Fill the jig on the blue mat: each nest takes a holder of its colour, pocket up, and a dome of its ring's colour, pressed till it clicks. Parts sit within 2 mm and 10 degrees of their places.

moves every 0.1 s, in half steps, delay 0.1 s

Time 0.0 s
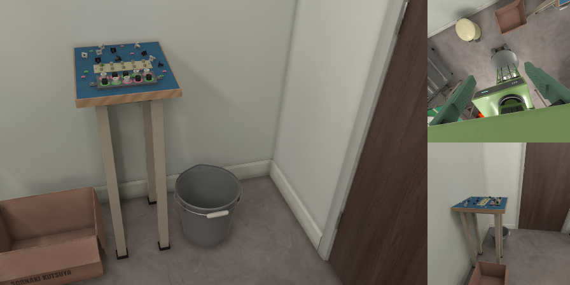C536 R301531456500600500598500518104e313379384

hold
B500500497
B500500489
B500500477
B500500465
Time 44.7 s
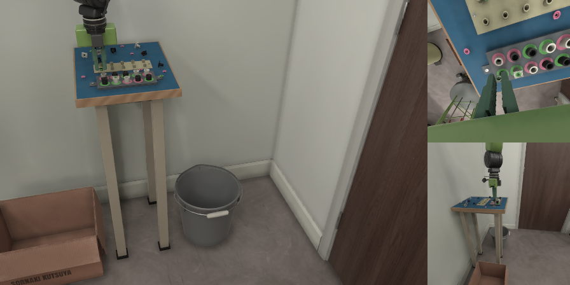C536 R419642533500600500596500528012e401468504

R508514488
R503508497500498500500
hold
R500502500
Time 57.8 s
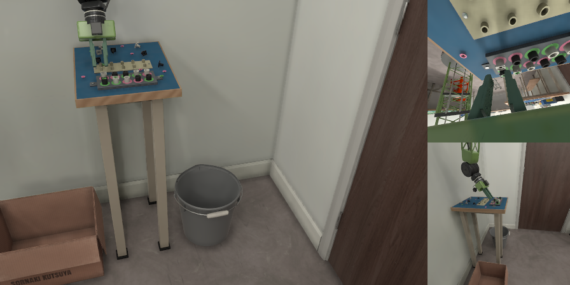C536 R416641538512584448596503528024e387488521

R466498511533502516500
R463500512534500512500
R459506511535500510500
R459514513535500510500
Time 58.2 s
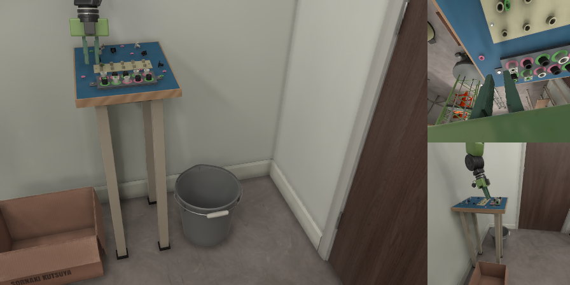C536 R409641540503595470595506529020e388477516

R461522513533502508500
R470528510530502503500
R479530506527502500500
R491524503517502499500
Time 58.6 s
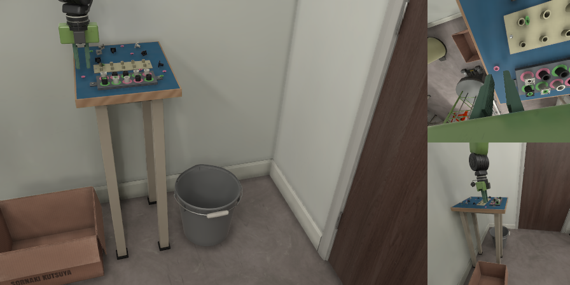C536 R401646543499600493595503530020e387473514

R498518501509500498500
R498510501504500499500
hold
R500500500
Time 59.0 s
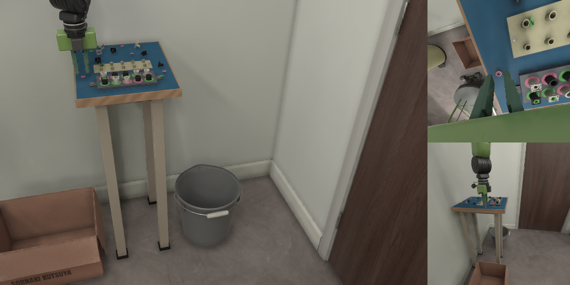C536 R400649543500600500596500529020e388475515

hold
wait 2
R500506500
R500510500
R500514500
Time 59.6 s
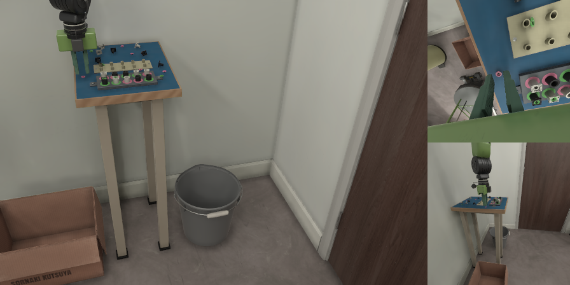C536 R400650543500600500596500529020e388475515

R501514498
R500512500
R500510500
R500506500
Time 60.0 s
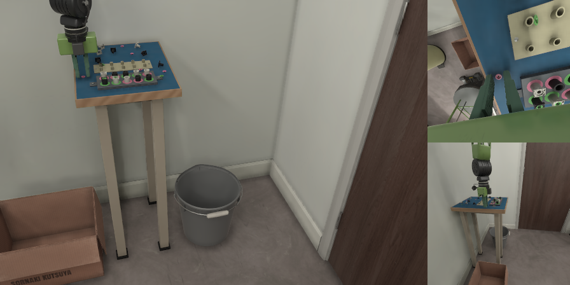C536 R400653543500600500596500529020e388477516

R500504500
R500500500500500500490
R500500500
hold
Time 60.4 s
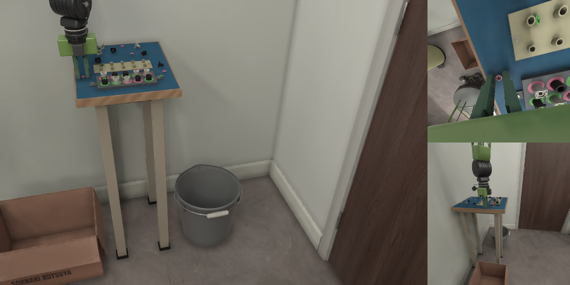C536 R400653543500600500596500529017e388478516

hold
R500498500
R500490500
R502480501502498501500
R509462498502492501500
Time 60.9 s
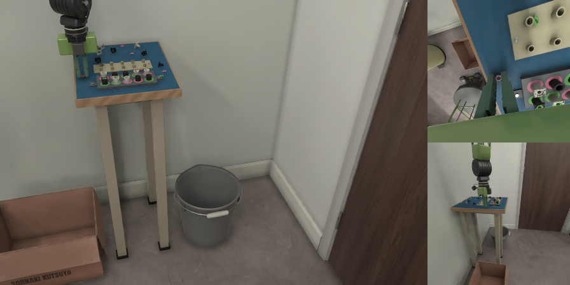C536 R400652543500600500596500529011e388478516

R523448494502486499500
R547450489502482499500
R567464486500480500500
R569490487498478499500
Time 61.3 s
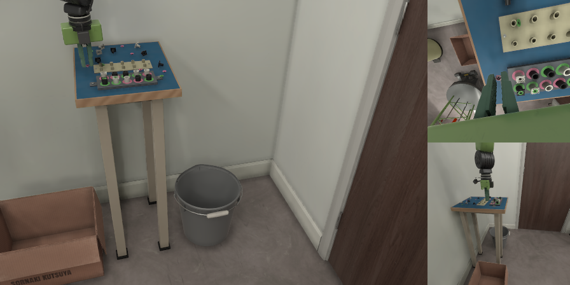C536 R408642541501600502592499540011e391469510

R555508489498480499500
R533516493498486501500
R516514496498490501500
R502510499
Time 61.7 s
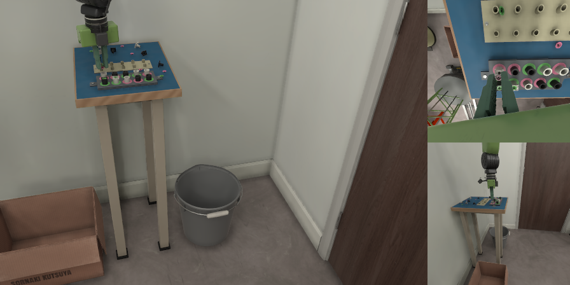C536 R418643540500600500586500551011e399470506

hold
R500504500
hold
R500502500
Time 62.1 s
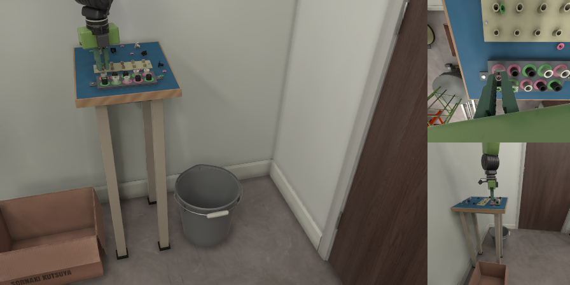C536 R418644539500600500585500553011e400472507

R500502500
hold
hold
hold
R500504500
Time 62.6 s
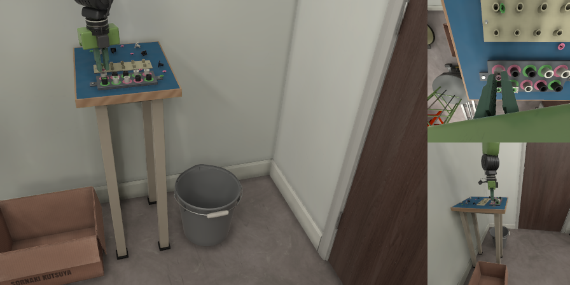C536 R418645539500600500585500553011e400472507

R500510500
R500512500
R500510500
R500506500
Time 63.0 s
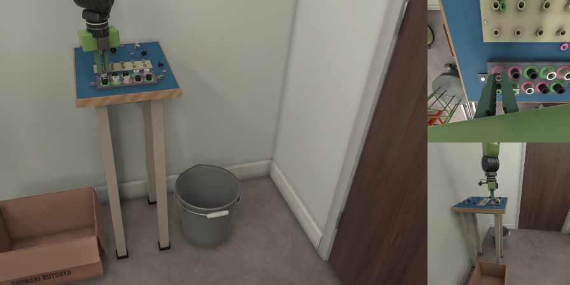C536 R418647539500600499585500553011e401473508

R500504500
hold
R500500500500498500506
hold
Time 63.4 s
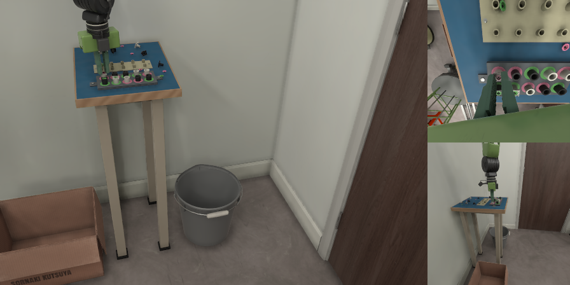C536 R418647539500600500585500553012e401474508

hold
hold
hold
R500496500
R500488500
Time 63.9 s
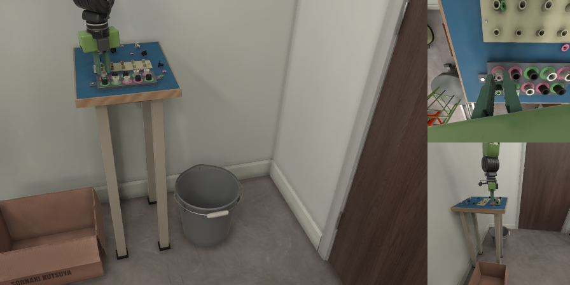C536 R418647539500600500585500553017e401474508

R500486500
R500490500500500500482
R500498500
R500504500
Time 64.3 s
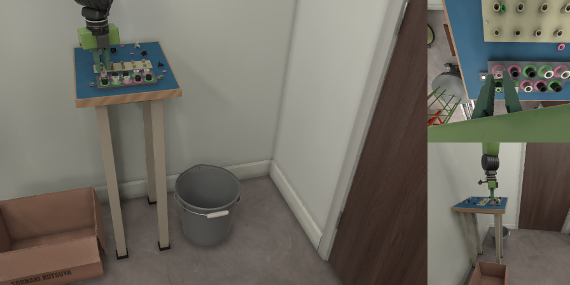C536 R418645539500600500585500553013e400472507

R500506500
R500508500
R500506500
R500506500
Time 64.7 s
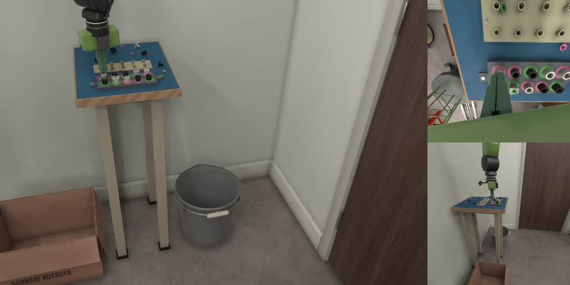C536 R418646539500600500585500553000e400473507

R500504500
R500504500
R500504500
R500504500
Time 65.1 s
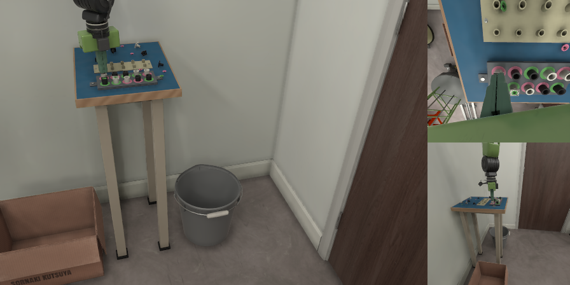C536 R418647539500600500585500553000e401474508

R500504500
hold
R500500500
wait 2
R500502500
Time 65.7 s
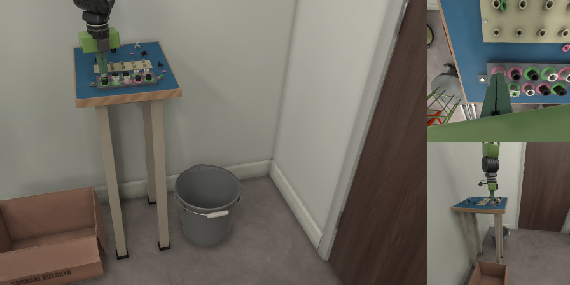C536 R418648539500600500585500553000e401474508

R500504500
R500512500
R500518500
hold
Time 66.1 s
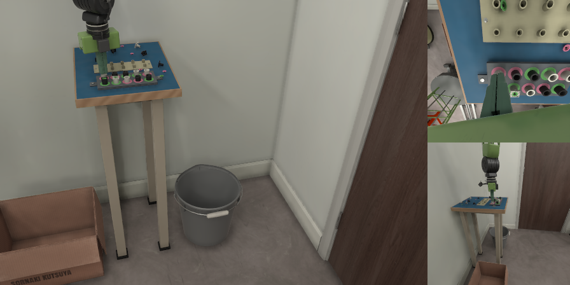C536 R418648539500600500585500553000e401475508

hold
R500504500
R499492504
R492480519503502503500
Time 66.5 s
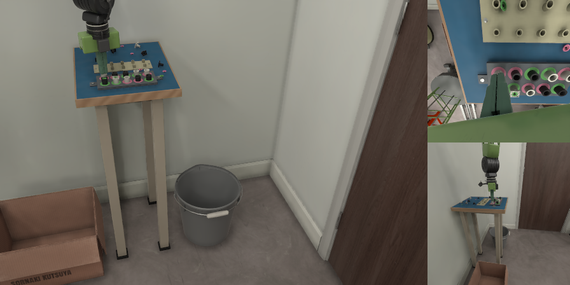C536 R418648539500600500585500553000e401475508

R486474540508502509500
R479480565510498509500
R473488584512496510528
R468492593514496510500
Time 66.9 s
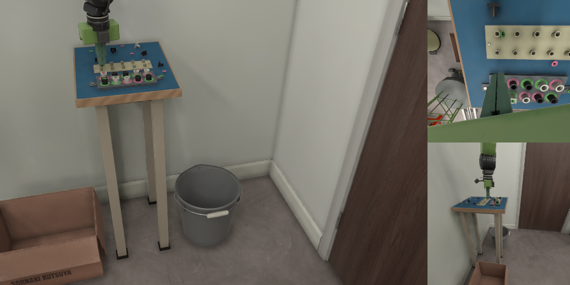C536 R415644548495600504585502553000e399473508

R471496591516496509500
R473500592517494507500
R470502593516494509500
R470506593518496510500
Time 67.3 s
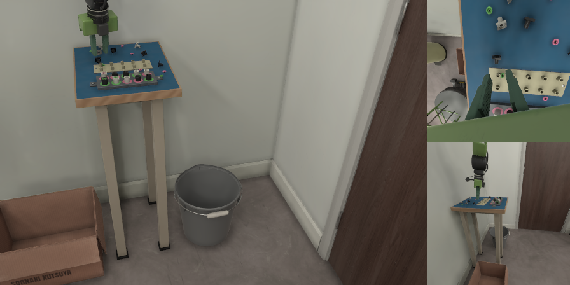C536 R408642570488598516582501557028e394476513

R471508590520496510500
R475510578519496512500
R479514563517498511500
R489514538514500508500
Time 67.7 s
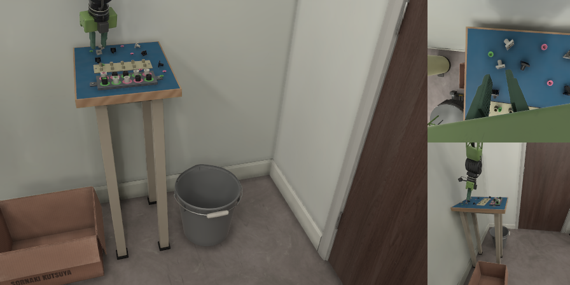C536 R402645588479594528580500560028e391484518

R495512517508502507500
hold
hold
R500500500
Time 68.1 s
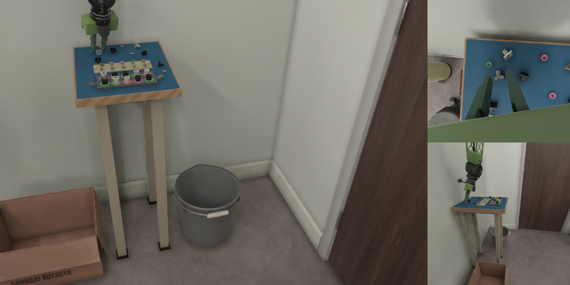C536 R401647592476591533581500559028e392488519

hold
hold
hold
R499506498
R499512498500502500500
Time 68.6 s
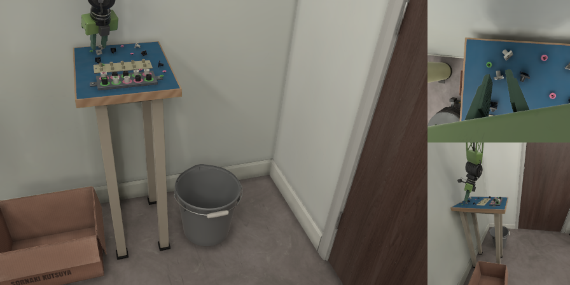C536 R401647592476591533581500559028e392488519

R498516499
R500518500
R500516500
R500514500
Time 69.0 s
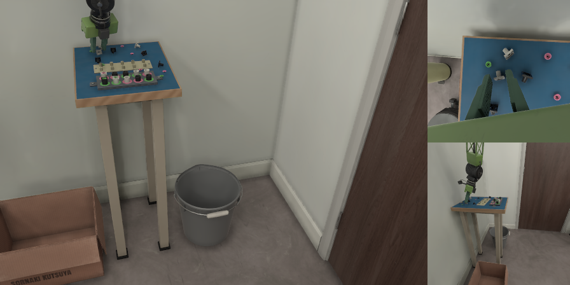C536 R401650592476591533581500558028e393491520

R500508500
R500506500
hold
R500500500500500500486
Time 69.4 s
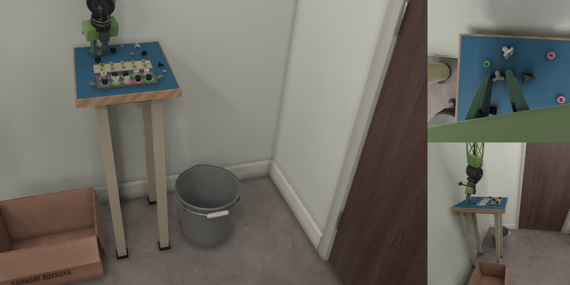C536 R401652592476591533581500558028e393493521

hold
hold
hold
hold
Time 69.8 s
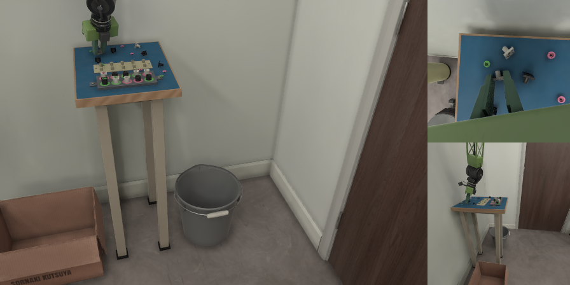C536 R401652592476591533581500558019e393493521

hold
R500496500
R500486500
R501480496496500499500
R502480492490502497500
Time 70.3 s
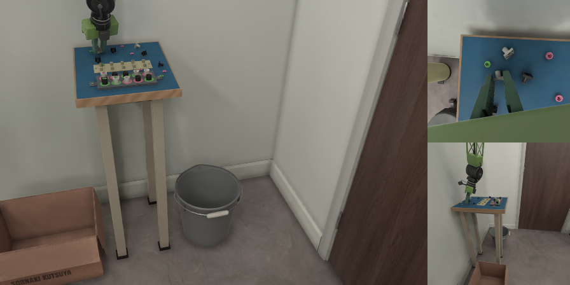C536 R401650592476592533581500558019e393491520

R505482489485504495500
R511482483479504494500
R516482474475504493500
R521484465473506492500
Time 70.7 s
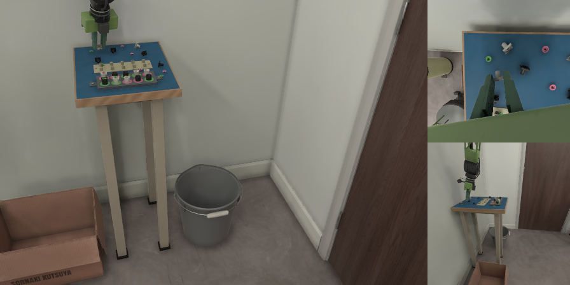C536 R402646589480595524583504556019e391487520

R528484456472506490500
R537486444468506488500
R543486433467508486500
R550486423465508485500
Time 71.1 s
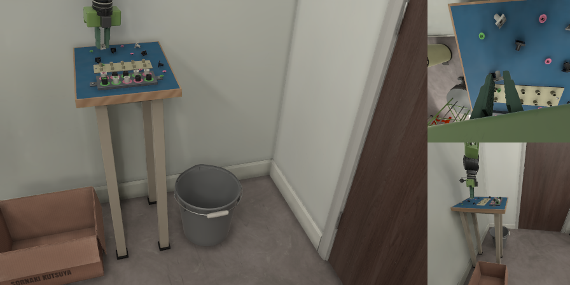C536 R409642578488599501586510550019e390484518

R552488417463508485500
R554492416463508483500
R552496415463506483500
R550496415466506482500
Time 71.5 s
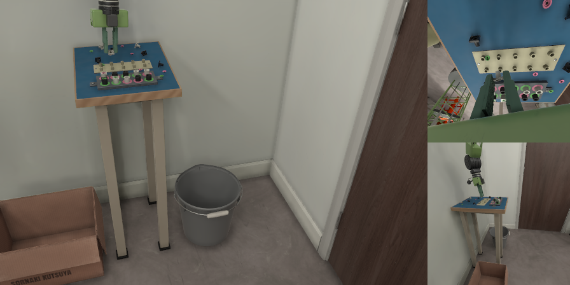C536 R421640560499597475590511542019e393483517

R550500417466508482500
R546502422466506482500
R544504430464506481500
R537506440465506479500
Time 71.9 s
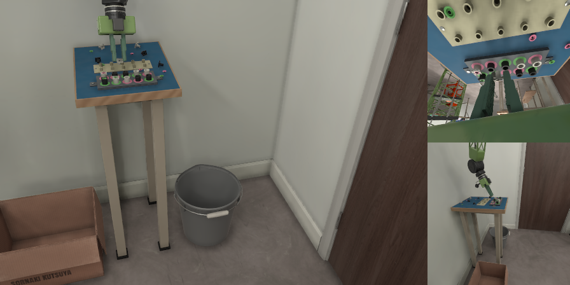C536 R430640545509589455593509536019e397487517

R529508450466506480500
R519510464472504483500
R511508476477502485500
R506506487484502489500
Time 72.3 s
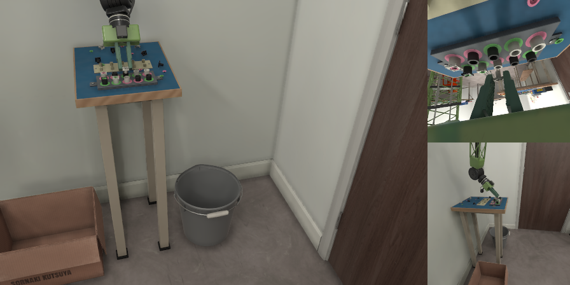C536 R437641534519572433595502530019e398497520

R502506494490502493500
hold
R500504500
hold
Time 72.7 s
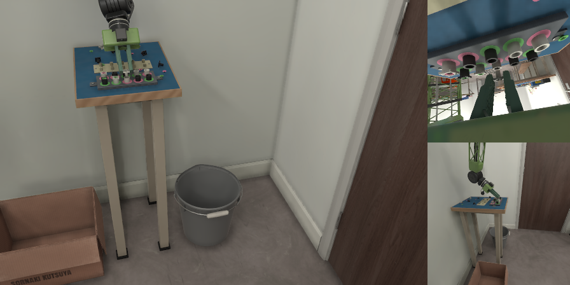C536 R438642532522567429596500529019e397502522

hold
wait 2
R500502500
R500506500
R500510500
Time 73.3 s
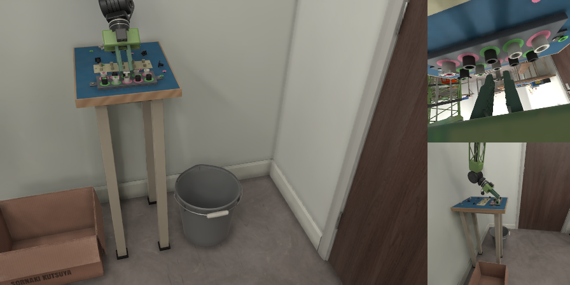C536 R438643532522567429596500529019e398502522

R500512500
R500510500
R500510500
R500512500
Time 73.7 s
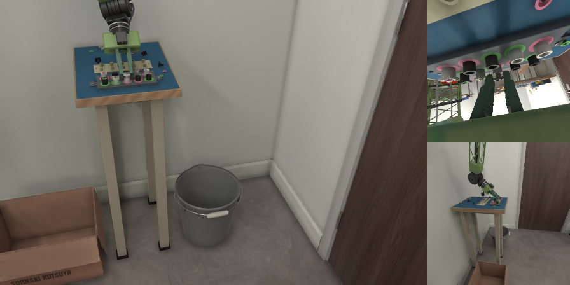C536 R438645532522567429596500529019e398504523

R500512500500500500510
R500508500500500500503
hold
hold
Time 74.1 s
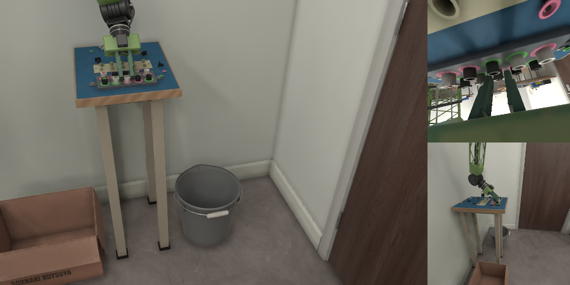C536 R438647532522567429596500529022e398506523

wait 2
R500482500
R500466500502500501500
R505466506510500503500
R511478514519500506500
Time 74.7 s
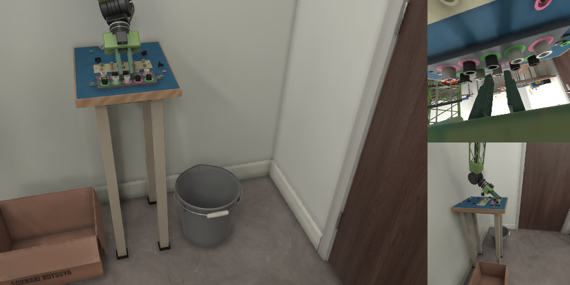C536 R438644532522567429596500529022e398503522

R521488521526500510500
R529490529531500509497
R537494536531500509500
R544496542531500509500
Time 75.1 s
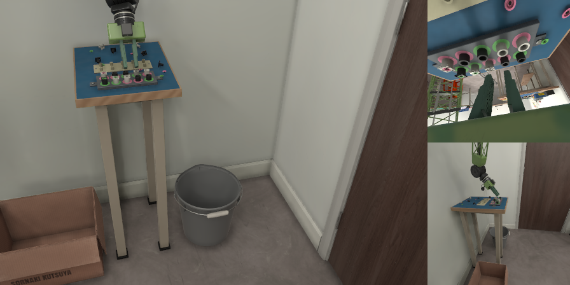C536 R442640537517580443596500529022e401493517

R548502548533500510500
R550506548533500510500
R548510548533500510500
R546514547533500510500
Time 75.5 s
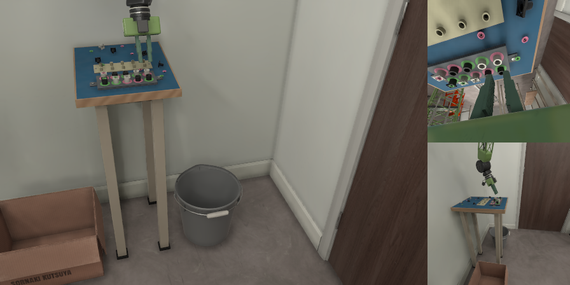C536 R451640545512591460596500529019e409489511

R540522541533500510500
R535526536533500510500
R526526526529500509500
R516526517525500507500
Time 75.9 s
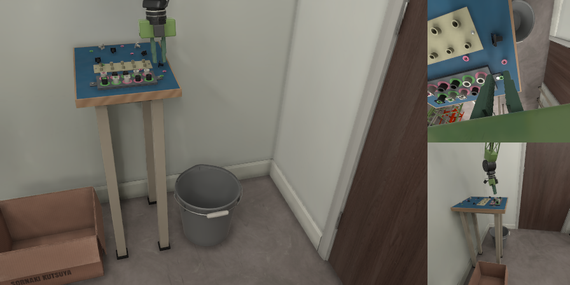C536 R461644556504599486596500529019e418491506

R507522511517500505500
R505516506510500503500
R501508502506500502500
R500504500
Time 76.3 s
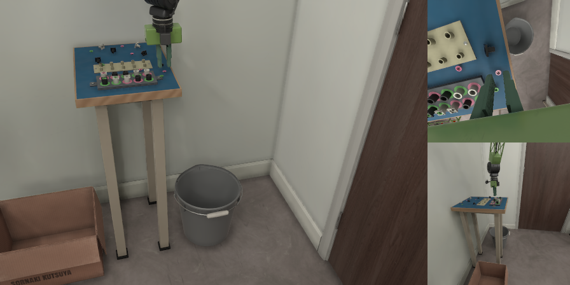C536 R464649559500600499596500529019e423493504

hold
hold
hold
hold
R498504499
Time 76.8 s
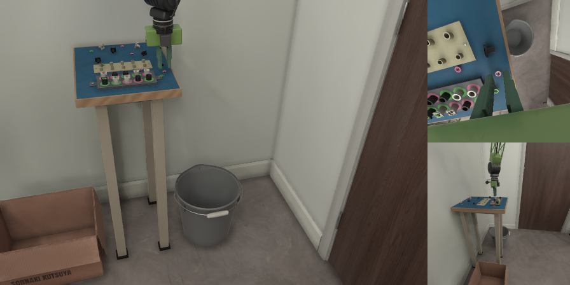C536 R464649559500600500596500529019e423493503

R498510499500498500500
R498512499
R500514500
R500512500
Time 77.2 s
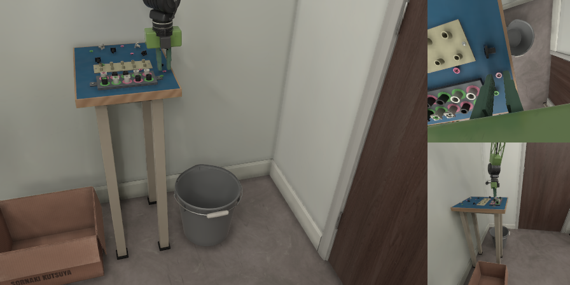C536 R464651559500600500596500529019e423494504

R500510500
R500506500
R500504500
R500502500500500500491
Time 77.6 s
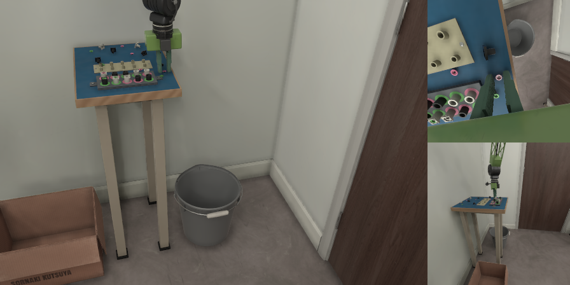C536 R464653559500600500596500530019e423496504

hold
hold
hold
hold
hold
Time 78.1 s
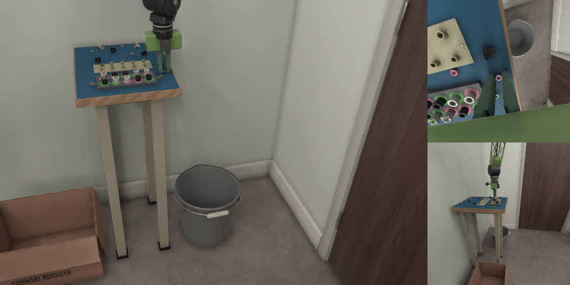C536 R464653559500600500596500530012e423496504

hold
R500492500500500500497
R497478497
R487462488500494500500
R473452477500490500500
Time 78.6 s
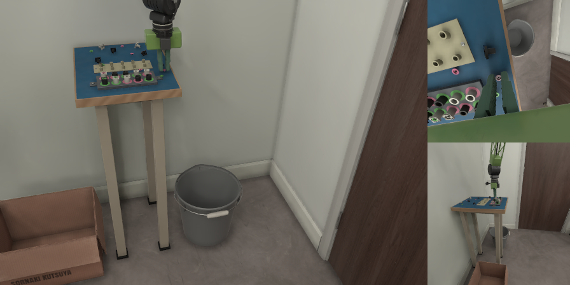C536 R463651558500600500596500530011e423494504

R454452459500486500500
R436462441500484500500
R426478432500484500500
R424492434500484500500
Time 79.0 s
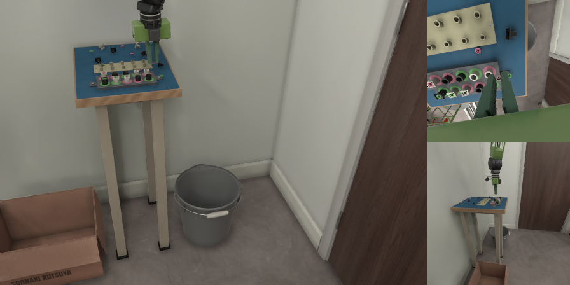C536 R454642550500600500592500539011e418480500

R432504442498484501500
R445510452498486501500
R467514469499488502500
R484516485499492502500
